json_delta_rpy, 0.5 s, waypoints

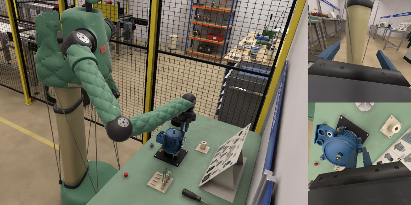R 714 -185 189, -1 0 -100, 91 42 -1, 18. L -27 354 -4, -38 -92 4, -92 37 -11, 110. Base. Camera 656 -1449 1036, -10 88 -47, 99 15 7

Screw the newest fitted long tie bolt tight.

{"right": {"position": {"x": 0.2, "y": 1.1, "z": 0.3}, "rotation": {"roll": 0.2, "pitch": 0.0, "yaw": 64.0}}, "left": {"position": {"x": 0.1, "y": -0.5, "z": 0.2}, "rotation": {"roll": 0.2, "pitch": -0.1, "yaw": -0.1}}, "base": {"forward": -0.1, "left": 0.0, "turn_left": 0.0}}
